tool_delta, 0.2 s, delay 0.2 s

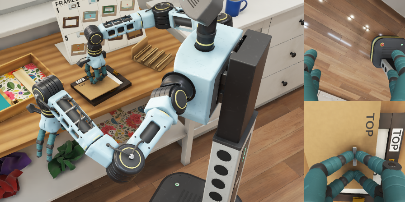R -201 1314 1560, 1 100 -7, -68 6 73, 0, tips 19 -8 131, 19 9 130, -19 4 131, -19 -7 131. L -268 1102 994, 0 100 0, 45 0 90, 112, tips 19 66 131, 19 -66 131, -19 -66 131, -19 66 131. Base. Camera 1371, 2 68 73, 100 -3 0

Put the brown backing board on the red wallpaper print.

R473517498503500500499t500513494i500481490m500481489r500517490 L500500500500500500500 B500500500
